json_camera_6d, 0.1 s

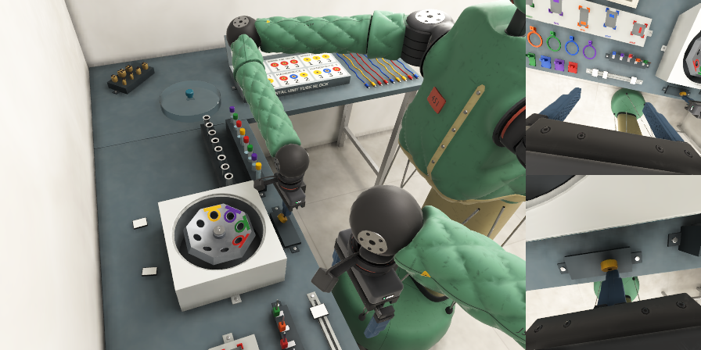R 71 107 1140, -2 68 73, -39 -67 62, 0. L 150 199 638, -2 69 73, -31 -69 65, 110. Base. Camera 947, 2 -69 -73
{"right": {"position": [0.071, 0.107, 1.140], "rotation": [-0.919, 0.277, -0.280, -0.393, -0.674, 0.625], "gripper": 0.000}, "left": {"position": [0.150, 0.199, 0.638], "rotation": [-0.951, 0.215, -0.224, -0.310, -0.694, 0.649], "gripper": 0.110}, "base": [0.000, 0.000, 0.000]}

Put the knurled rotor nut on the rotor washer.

{"right": {"position": [0.065, 0.105, 1.133], "rotation": [-0.923, 0.272, -0.273, -0.385, -0.677, 0.627], "gripper": 0.040}, "left": {"position": [0.150, 0.199, 0.638], "rotation": [-0.951, 0.214, -0.225, -0.310, -0.694, 0.650], "gripper": 0.110}, "base": [0.000, 0.000, 0.000]}
